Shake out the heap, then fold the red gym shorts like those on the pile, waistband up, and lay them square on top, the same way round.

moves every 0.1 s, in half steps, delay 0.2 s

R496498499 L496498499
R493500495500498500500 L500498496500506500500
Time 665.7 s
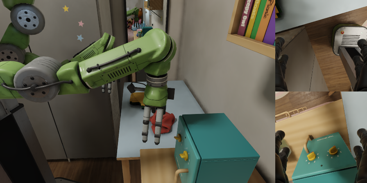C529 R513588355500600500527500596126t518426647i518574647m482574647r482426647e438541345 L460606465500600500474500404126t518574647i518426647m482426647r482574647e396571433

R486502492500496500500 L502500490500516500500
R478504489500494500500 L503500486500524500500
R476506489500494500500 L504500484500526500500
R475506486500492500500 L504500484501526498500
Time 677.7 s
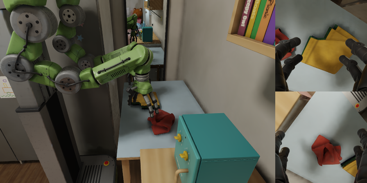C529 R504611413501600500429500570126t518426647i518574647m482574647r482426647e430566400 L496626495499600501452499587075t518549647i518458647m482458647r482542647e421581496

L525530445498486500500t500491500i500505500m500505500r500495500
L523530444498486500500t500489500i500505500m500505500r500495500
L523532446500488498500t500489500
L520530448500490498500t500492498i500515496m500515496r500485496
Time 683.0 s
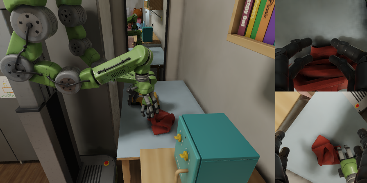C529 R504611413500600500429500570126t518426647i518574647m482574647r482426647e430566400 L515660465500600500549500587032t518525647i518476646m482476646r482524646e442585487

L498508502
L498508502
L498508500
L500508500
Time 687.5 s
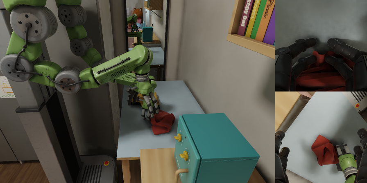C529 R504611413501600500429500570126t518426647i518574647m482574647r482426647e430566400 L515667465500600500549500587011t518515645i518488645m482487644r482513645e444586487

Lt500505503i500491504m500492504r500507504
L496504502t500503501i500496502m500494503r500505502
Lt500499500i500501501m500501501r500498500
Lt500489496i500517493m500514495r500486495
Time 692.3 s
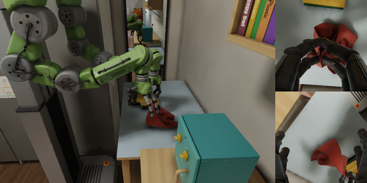C529 R504611413500600500429500570126t518426647i518574647m482574647r482426647e430566400 L522626469500600507600500504000t519504647i518495647m482492644r482508645e449572486

L512462501508538499500
L512462501508538499500
L512462501508538497500
L510460501508536497500
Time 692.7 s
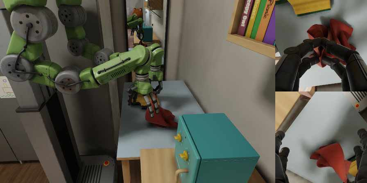C529 R504611413500600500429500570126t518426647i518574647m482574647r482426647e430566400 L525618470503599512597500476000t519504647i518495647m482492644r482508645e450567484

L510460499509534495500
L510458499509534495500
L508458499509532495500
L508456499507530495500
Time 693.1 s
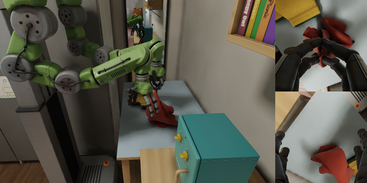C529 R504611413500600500429500570126t518426647i518574647m482574647r482426647e430566400 L528610470510598517588500452000t519504647i518495647m482492644r482508645e450564483

L508456497507530493500
L508456497509530493500
L506454497509528491500
L506452497509526491500
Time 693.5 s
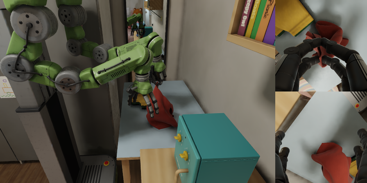C529 R504611413500600500429500570126t518426647i518574647m482574647r482426647e430566400 L530602469518597519575500434000t519504647i518495647m482492644r482508645e449561483

L506454497509526489500
L506454497509526489500
L506452499510526487500
L506452499510526485500
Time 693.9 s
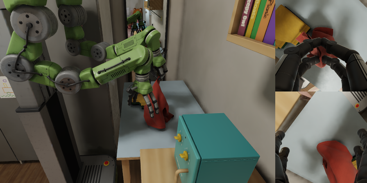C529 R504611413500600500429500570126t518426647i518574647m482574647r482426647e430566400 L533592469528594521561500421000t519504647i518495647m482492644r482508645e447559482

L504452497508526485500
L502452496508526483500
L504450497508526481500
L504450498508524481500
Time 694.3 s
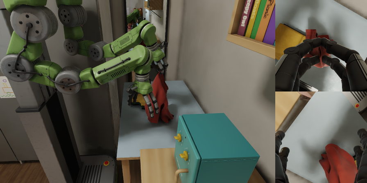C529 R504611413500600500429500570126t518426647i518574647m482574647r482426647e430566400 L535583468541589521546500411000t519504647i518495647m482492644r482508645e443559483

L504448498509524479500
L504450498507524479500
L502450498505524476500
Re502498500 L502450498505522476500e483520508
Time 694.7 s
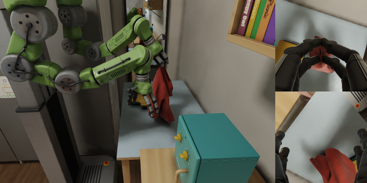C529 R504611413500600500429500570126t518426647i518574647m482574647r482426647e430566400 L536572467557581517529500404000t519504647i518495647m482493644r482509645e439560484

L502450498505522474500
L504450498503522474500m500539471
L504448500503522474500
L504448500501522474500
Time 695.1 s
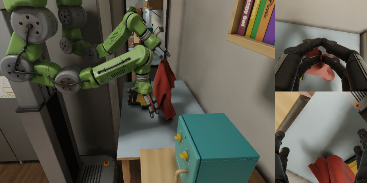C529 R504611413500600500429500570126t518426647i518574647m482574647r482426647e430566400 L538562466572569509513500401000t519504647i518495647m482493643r482509645e435564486

L502450500501520472500
L502450500499520472500
L502448500499518472500
L504448500498518469500
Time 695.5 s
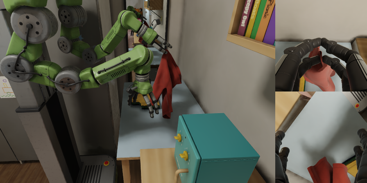C529 R504611413500600500429500570126t518426647i518574647m482574647r482426647e430566400 L539552466584555499498500400000t519504647i518495647m482493643r482509645e431567489

L504448500496518469500
L502452500495518471500
L500468502496512481500
L498488500499504492500
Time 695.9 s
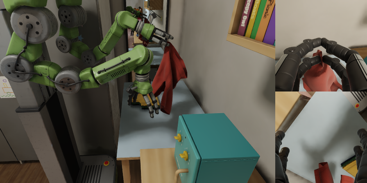C529 R504611413500600500429500570126t518426647i518574647m482574647r482426647e430566400 L541540466592536486486500401000t519504647i518495647m482494643r482509646e429571491

hold
hold
hold
hold
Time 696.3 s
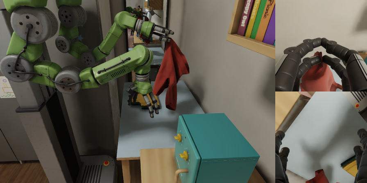C529 R504611413500600500429500570126t518426647i518574647m482574647r482426647e430566400 L541538466594531483482500402000t519504647i518495647m482494643r482509646e429572492

hold
L496498500
hold
hold
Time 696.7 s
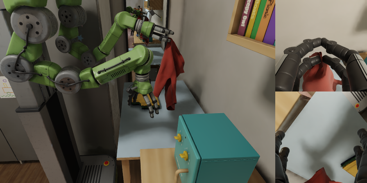C529 R504611413500600500429500570126t518426647i518574647m482574647r482426647e430566400 L541538465594531483482500402000t519504647i518495647m482494643r482509646e429572492

hold
hold
hold
hold
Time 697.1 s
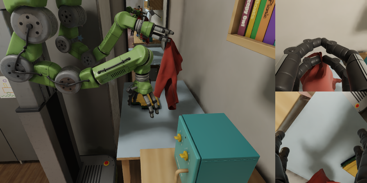C529 R504611413500600500429500570126t518426647i518574647m482574647r482426647e430566400 L541538465594531483482500402000t519504647i518495647m482494643r482509646e429572492

hold
hold
hold
hold
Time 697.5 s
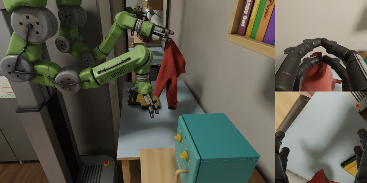C529 R504611413500600500429500570126t518426647i518574647m482574647r482426647e430566400 L541538465594531483482500402000t519504647i518495647m482494643r482509646e429572492

hold
hold
hold
hold
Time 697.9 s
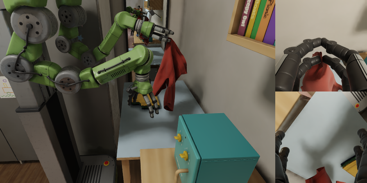C529 R504611413500600500429500570126t518426647i518574647m482574647r482426647e430566400 L541538465594531483482500402000t519504647i518495647m482494643r482509646e429572492

hold
hold
hold
hold
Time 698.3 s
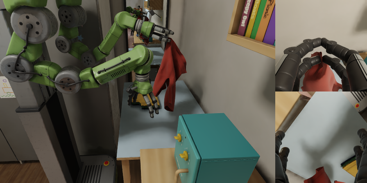C529 R504611413500600500429500570126t518426647i518574647m482574647r482426647e430566400 L541538465594531483482500402000t519504647i518495647m482494643r482509646e429572492

hold
hold
hold
hold
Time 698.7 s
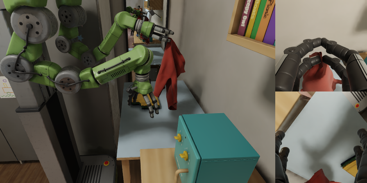C529 R504611413500600500429500570126t518426647i518574647m482574647r482426647e430566400 L541538465594531483482500402000t519504647i518495647m482494643r482509646e429572492

hold
hold
hold
hold
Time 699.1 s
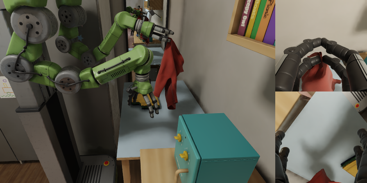C529 R504611413500600500429500570126t518426647i518574647m482574647r482426647e430566400 L541538465594531483482500402000t519504647i518495647m482494643r482509646e429572492

hold
hold
hold
hold
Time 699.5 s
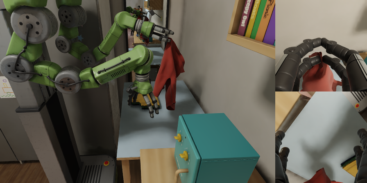C529 R504611413500600500429500570126t518426647i518574647m482574647r482426647e430566400 L541538465594531483482500402000t519504647i518495647m482494643r482509646e429572492

hold
hold
hold
hold
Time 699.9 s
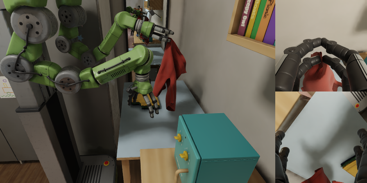C529 R504611413500600500429500570126t518426647i518574647m482574647r482426647e430566400 L541538465594531483482500402000t519504647i518495647m482494643r482509646e429572492

hold
hold
hold
hold
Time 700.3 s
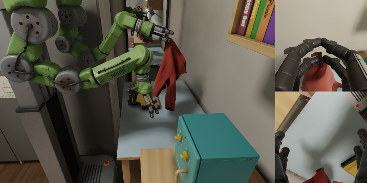C529 R504611413500600500429500570126t518426647i518574647m482574647r482426647e430566400 L541538465594531483482500402000t519504647i518495647m482494643r482509646e429572492

hold
hold
hold
hold
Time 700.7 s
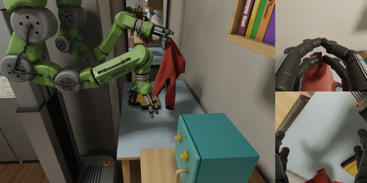C529 R504611413500600500429500570126t518426647i518574647m482574647r482426647e430566400 L541538465594531483482500402000t519504647i518495647m482494643r482509646e429572492

hold
hold
hold
hold
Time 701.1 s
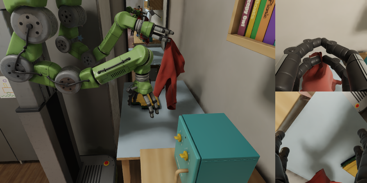C529 R504611413500600500429500570126t518426647i518574647m482574647r482426647e430566400 L541538465594531483482500402000t519504647i518495647m482494643r482509646e429572492

hold
hold
hold
hold
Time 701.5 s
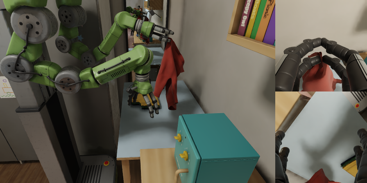C529 R504611413500600500429500570126t518426647i518574647m482574647r482426647e430566400 L541538465594531483482500402000t519504647i518495647m482494643r482509646e429572492

hold
hold
hold
hold
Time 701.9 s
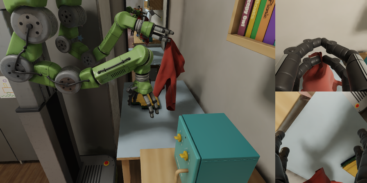C529 R504611413500600500429500570126t518426647i518574647m482574647r482426647e430566400 L541538465594531483482500402000t519504647i518495647m482494643r482509646e429572492

hold
hold
hold
hold
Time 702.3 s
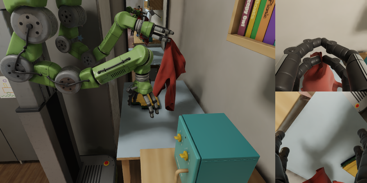C529 R504611413500600500429500570126t518426647i518574647m482574647r482426647e430566400 L541538465594531483482500402000t519504647i518495647m482494643r482509646e429572492

hold
hold
hold
hold
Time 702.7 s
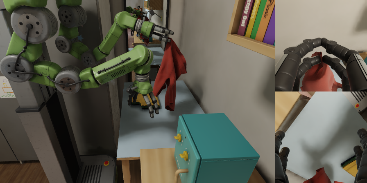C529 R504611413500600500429500570126t518426647i518574647m482574647r482426647e430566400 L541538465594531483482500402000t519504647i518495647m482494643r482509646e429572492

hold
hold
hold
hold
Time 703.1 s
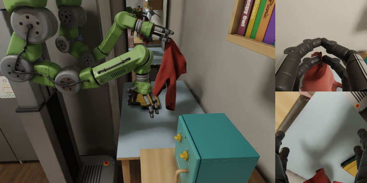C529 R504611413500600500429500570126t518426647i518574647m482574647r482426647e430566400 L541538465594531483482500402000t519504647i518495647m482494643r482509646e429572492

hold
hold
hold
hold
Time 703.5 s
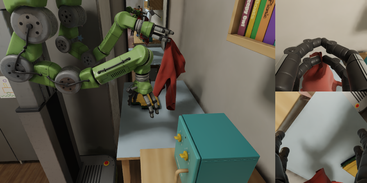C529 R504611413500600500429500570126t518426647i518574647m482574647r482426647e430566400 L541538465594531483482500402000t519504647i518495647m482494643r482509646e429572492

hold
hold
hold
hold
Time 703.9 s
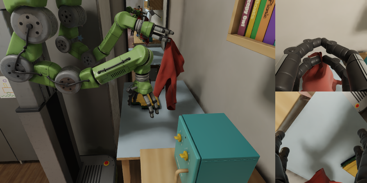C529 R504611413500600500429500570126t518426647i518574647m482574647r482426647e430566400 L541538465594531483482500402000t519504647i518495647m482494643r482509646e429572492

hold
hold
hold
hold
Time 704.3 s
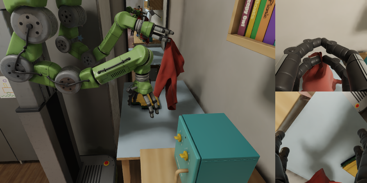C529 R504611413500600500429500570126t518426647i518574647m482574647r482426647e430566400 L541538465594531483482500402000t519504647i518495647m482494643r482509646e429572492

hold
hold
hold
hold
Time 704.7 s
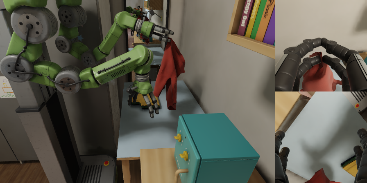C529 R504611413500600500429500570126t518426647i518574647m482574647r482426647e430566400 L541538465594531483482500402000t519504647i518495647m482494643r482509646e429572492

hold
hold
hold
hold
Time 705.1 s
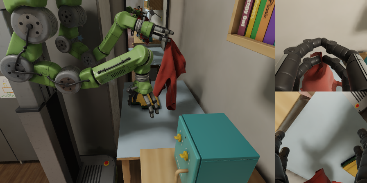C529 R504611413500600500429500570126t518426647i518574647m482574647r482426647e430566400 L541538465594531483482500402000t519504647i518495647m482494643r482509646e429572492

hold
hold
hold
hold
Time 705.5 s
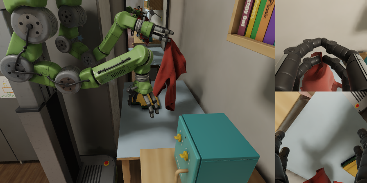C529 R504611413500600500429500570126t518426647i518574647m482574647r482426647e430566400 L541538465594531483482500402000t519504647i518495647m482494643r482509646e429572492

hold
R494510487500496500500t500503500i500497500m500497500r500503500 L508498469500506500500e505486495
R489522474500492500500t500509500i500491500m500491500r500509500e492498497 L520498438500510500500e520484484
R486528466500488500500t500512500i500488500m500488500r500512500e483506492 L526498423500512500500e518488488
R486530464500488500500t500510500i500489500m500489500r500511500e488506497 L524502422500512500500e533492476
R488528466500488500500t500507500i500489500m500489500r500511500e485512494 L519500428500510500500e522496485
